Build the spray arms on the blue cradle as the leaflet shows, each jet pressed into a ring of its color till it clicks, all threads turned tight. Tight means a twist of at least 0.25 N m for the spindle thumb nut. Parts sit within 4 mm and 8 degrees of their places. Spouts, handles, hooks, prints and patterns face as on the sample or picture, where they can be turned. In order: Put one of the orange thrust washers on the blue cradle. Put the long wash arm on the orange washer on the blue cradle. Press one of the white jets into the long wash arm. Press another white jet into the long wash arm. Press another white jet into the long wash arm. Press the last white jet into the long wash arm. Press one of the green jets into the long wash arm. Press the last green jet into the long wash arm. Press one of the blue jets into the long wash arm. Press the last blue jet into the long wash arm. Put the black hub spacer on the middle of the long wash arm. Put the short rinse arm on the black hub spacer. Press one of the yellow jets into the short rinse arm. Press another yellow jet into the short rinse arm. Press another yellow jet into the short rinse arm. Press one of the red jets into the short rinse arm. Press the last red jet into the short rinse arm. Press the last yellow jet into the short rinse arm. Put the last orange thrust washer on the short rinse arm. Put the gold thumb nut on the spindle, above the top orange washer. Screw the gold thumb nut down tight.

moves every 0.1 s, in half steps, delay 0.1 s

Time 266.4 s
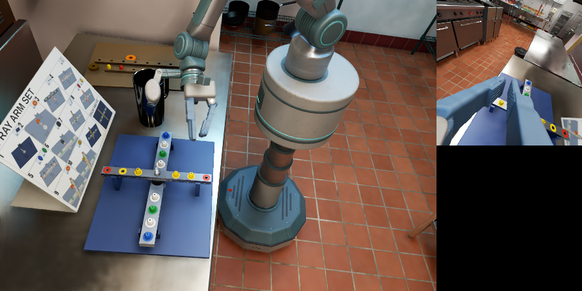C550 R499663391510551414401496486009e537549466

hold
hold
hold
hold
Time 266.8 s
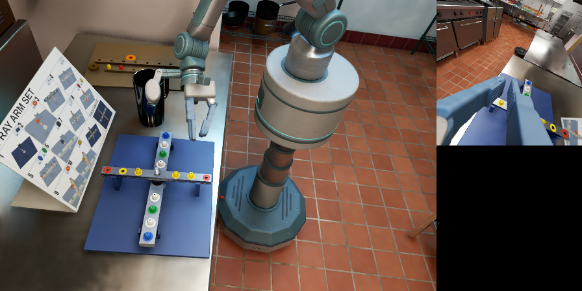C550 R499663391510551414401496486009e537549466

hold
B499500500
B495501500
B491503500
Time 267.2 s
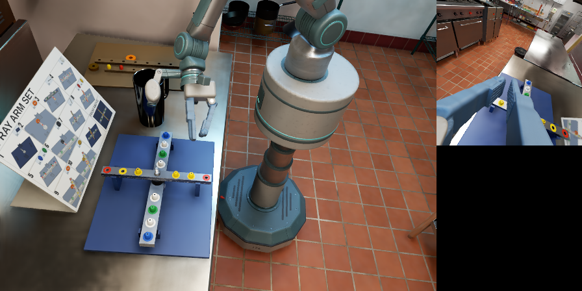C550 R499663391510551414401496486009e537549466

R506496501 B491503500
hold
hold
hold
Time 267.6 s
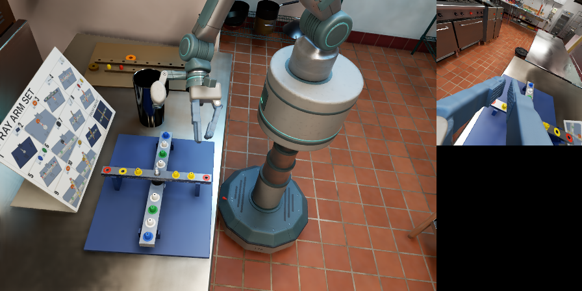C550 R502663390510551414401496486009e540549465

hold
hold
hold
hold
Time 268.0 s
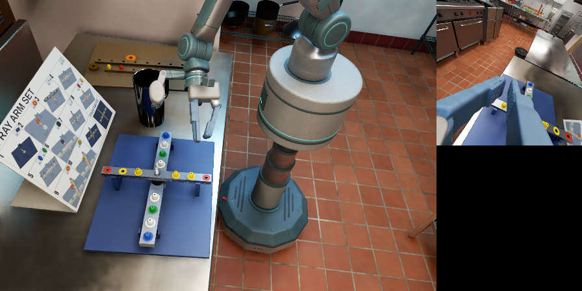C550 R502663390510551414401496486009e540549465

hold
B499500500
B493502500
B482505500
B470508500
